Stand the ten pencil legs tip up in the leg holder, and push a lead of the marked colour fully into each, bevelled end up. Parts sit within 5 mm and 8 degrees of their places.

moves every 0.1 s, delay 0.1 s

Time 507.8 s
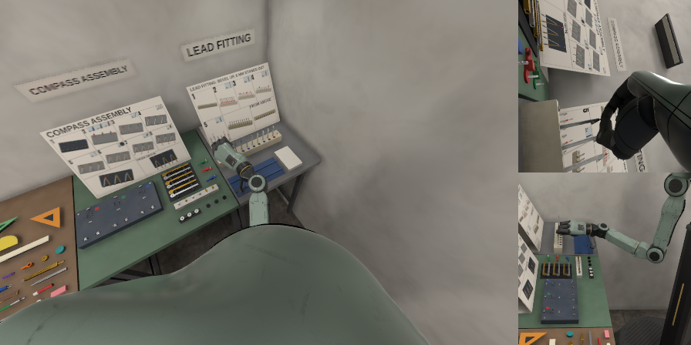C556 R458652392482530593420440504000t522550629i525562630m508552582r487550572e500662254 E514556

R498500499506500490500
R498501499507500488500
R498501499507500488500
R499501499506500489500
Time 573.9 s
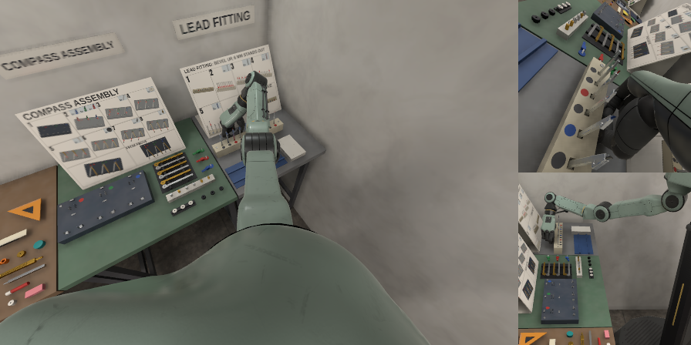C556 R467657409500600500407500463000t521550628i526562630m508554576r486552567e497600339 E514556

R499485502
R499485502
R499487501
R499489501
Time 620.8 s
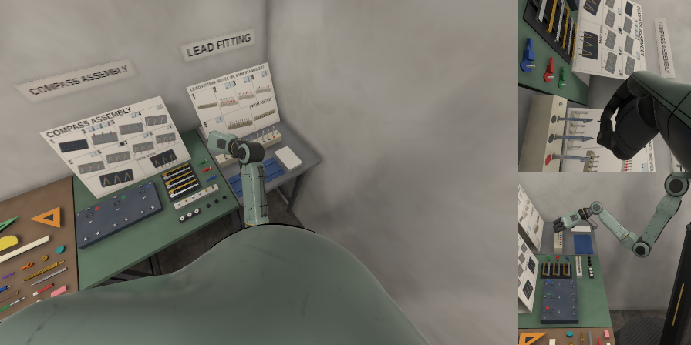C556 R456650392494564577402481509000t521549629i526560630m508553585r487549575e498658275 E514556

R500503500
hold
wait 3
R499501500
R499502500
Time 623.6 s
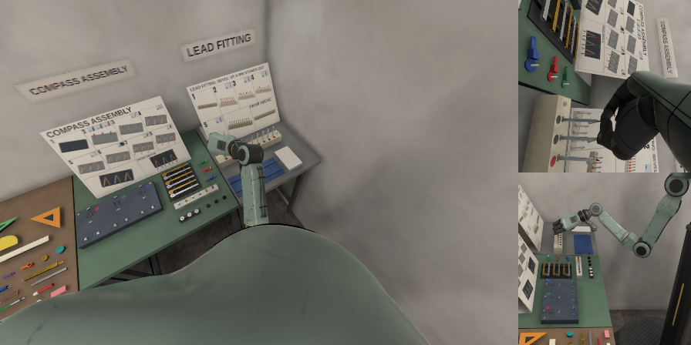C556 R456652393494563577402481509000t521549629i526560630m508553585r487549575e497658274 E514556

R501501498510500506500
R501501497512500507500
R502502497513500507500
R502502497514500507500
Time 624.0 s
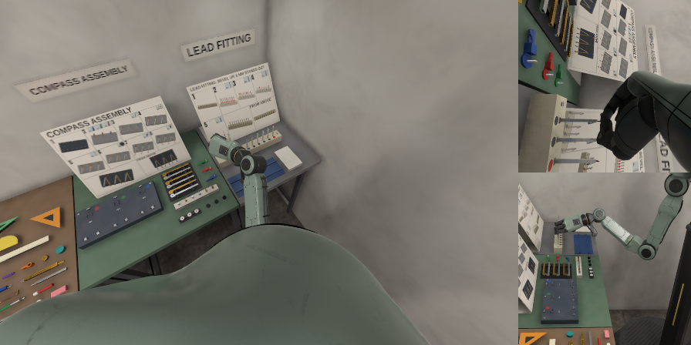C556 R456651392489550586405471505000t521549629i526560630m508553585r487549575e499660267 E514556

R502502497514500508500
R502502497515500508500
R502503497514501508500
R502503498513501507500
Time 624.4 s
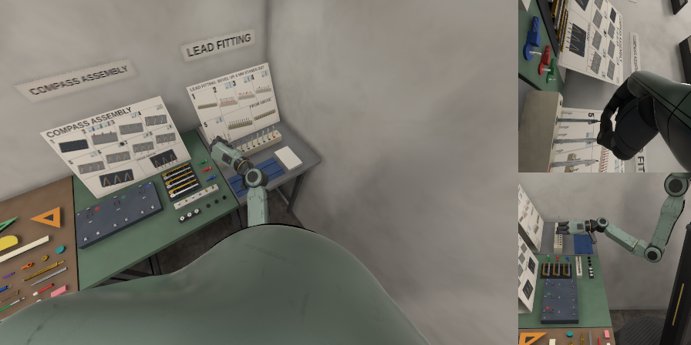C556 R456651391484529594409459497000t521549629i526560630m508553585r487549575e500661257 E514556

R502502499508501504500
R501502500503500502500
R500502500
hold
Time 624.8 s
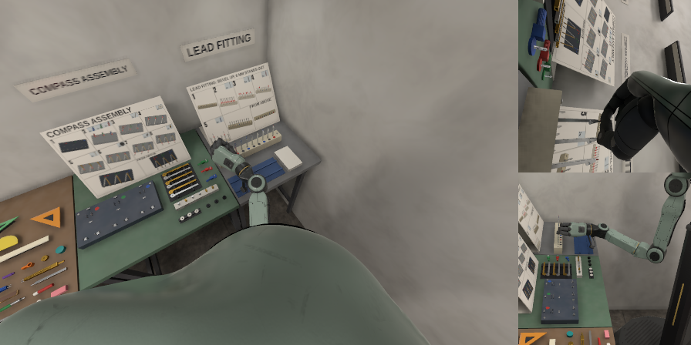C556 R457651391483519597411455494000t521549629i526560630m508553585r487549575e500662254 E514556

hold
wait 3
R500501500501500500500
R500501500502501501500
R500501499502501501500
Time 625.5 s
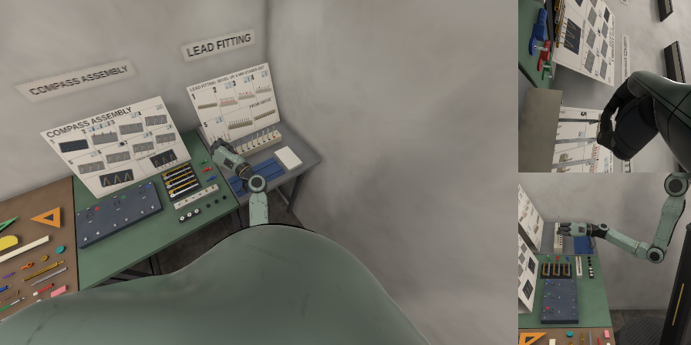C556 R457651391483518597411455493000t521549629i526560630m508553585r487549575e500662254 E514556

R500501499502500501500
R499501499
hold
hold
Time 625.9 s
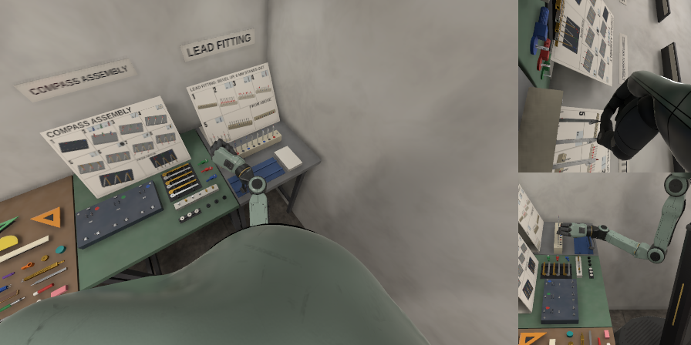C556 R457651391484516597412453493000t521549629i526560630m508553585r487549575e500662253 E514556

R499500500
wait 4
R500501500
R501501501
hold
hold
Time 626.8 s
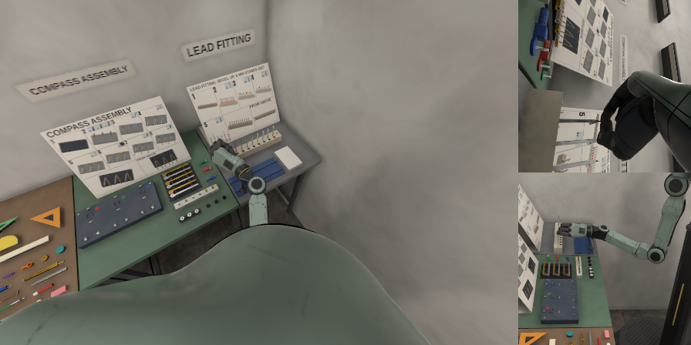C556 R457651391484516597412453493000t521549629i526560630m508553585r487549575e500662253 E514556

R500502501
hold
hold
R500501500
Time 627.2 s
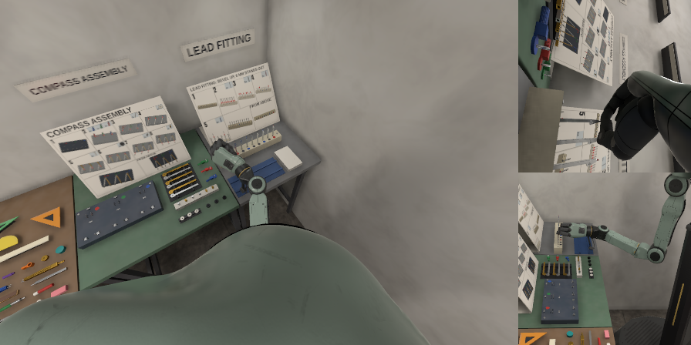C556 R457651391484516597412453493000t520549629i526560630m508553585r487549575e500662254 E514556

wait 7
R500500500
hold
hold
hold
hold
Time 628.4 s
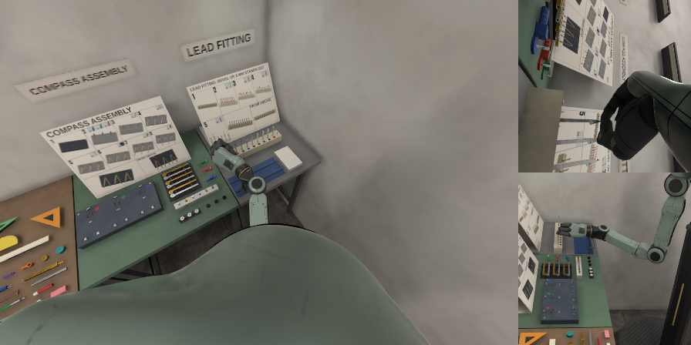C556 R457651391484516597412453493000t521549629i526560630m508553585r487549575e500662253 E514556

R500499499
R499499499
hold
R499500500
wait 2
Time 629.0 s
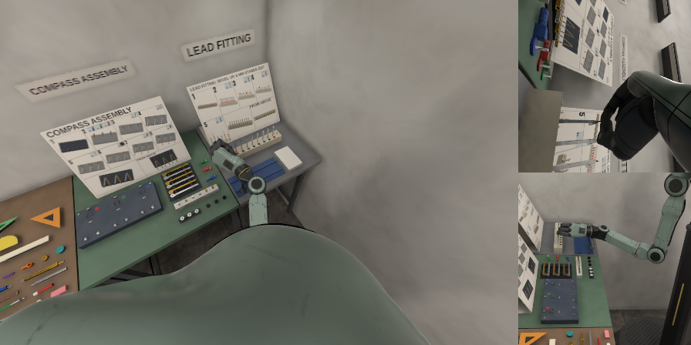C556 R456651390484516597412453493000t521549629i526560630m508553585r487549575e500662253 E514556

R500499500
R500498500
R499497500495499497500
R499497501490499494500
R499497502487500493500
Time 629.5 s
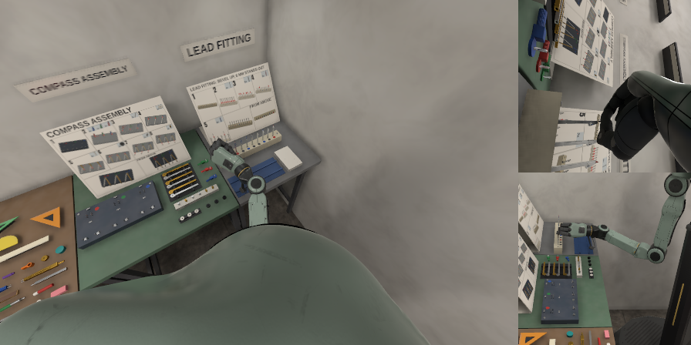C556 R456650390483519597411455493000t521549629i526560630m508553585r487549575e500662254 E514556

R499498503486500492500
R500498503487500493500
R500499502488500494500
R499500501490500495500
